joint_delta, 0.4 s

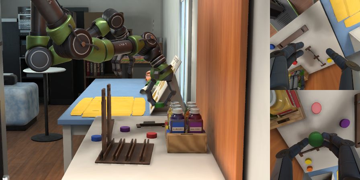R joints -46 30 64 -33 -75 -120, 536 169 121, -5 -1 -100, -98 21 4, 30, tips 0 -23 145, 12 25 147, -12 25 146. L joints 18 -10 134 -22 -89 -152, 386 366 221, 0 0 -100, 60 80 0, 57, tips 0 37 145, 12 -36 147, -12 -37 146. Torso joints 723. Base. Camera 475 -1487 425, -2 99 -15, 100 2 0

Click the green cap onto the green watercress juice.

R580578461394346663485t500520493i500481494m500483495 L499498502499500501501t500500500i500500500m500500500 B500500500
